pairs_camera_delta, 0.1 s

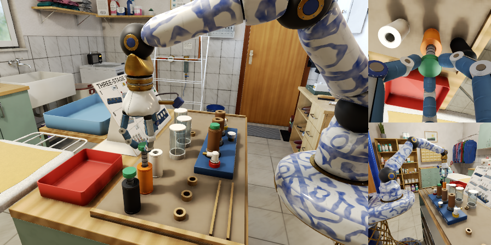R -106 56 562, -2 92 40, -49 34 -80, 26, tips 0 -21 146, 19 10 146, -18 10 146. Base. Camera 422, 2 -93 -37

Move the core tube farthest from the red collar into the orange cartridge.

position x=+0 y=+23 z=+10 rotation rx=+0.0 ry=-0.1 rz=+0.1 grip=-15 thumb thumb_x=+0 thumb_y=+10 thumb_z=-4 index index_x=-13 index_y=-8 index_z=-7 middle middle_x=+13 middle_y=-8 middle_z=-7 | base forward=+0 left=+0 turn_left=+0.0
